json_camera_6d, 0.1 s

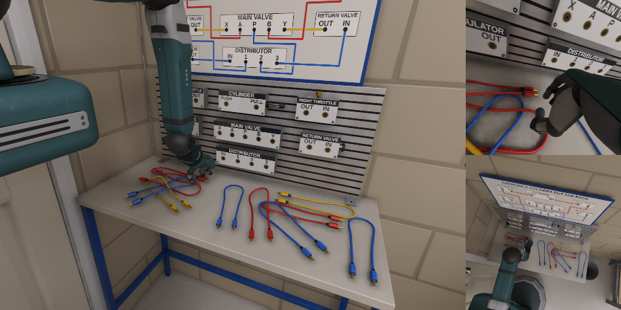R -120 81 882, -26 75 61, 76 -24 61, 13, tips 17 28 106, 18 67 108, 6 44 75. Camera 466, 2 -92 -39
{"arm": {"position": [-0.120, 0.081, 0.882], "rotation": [-0.599, -0.623, 0.503, 0.757, -0.235, 0.609], "gripper": 0.013, "thumb": [0.017, 0.028, 0.106], "index": [0.018, 0.067, 0.108], "middle": [0.006, 0.044, 0.075]}}

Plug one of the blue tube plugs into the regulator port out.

{"arm": {"position": [-0.121, 0.099, 0.890], "rotation": [-0.599, -0.624, 0.502, 0.756, -0.235, 0.610], "gripper": 0.013, "thumb": [0.017, 0.027, 0.106], "index": [0.018, 0.067, 0.107], "middle": [0.006, 0.044, 0.074]}}
